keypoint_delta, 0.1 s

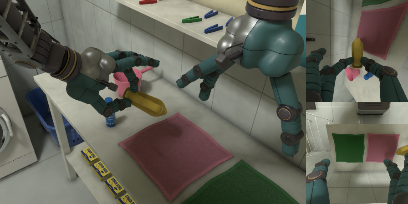R 206 403 490, 0 100 0, -62 0 79, 202, tips 0 -119 232, 37 164 206, 0 116 235, -37 164 206. L -74 520 734, 57 68 45, -43 72 -55, 19, tips 0 26 231, 37 -124 232, 0 -21 234, -37 -124 232. Camera 753, 0 60 80, 100 -1 0

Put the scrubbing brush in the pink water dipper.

R500500500500500500500500500t500500500i500500500r500500500 L486489530501488516496508490t500478491i500500500m500534484r500500500
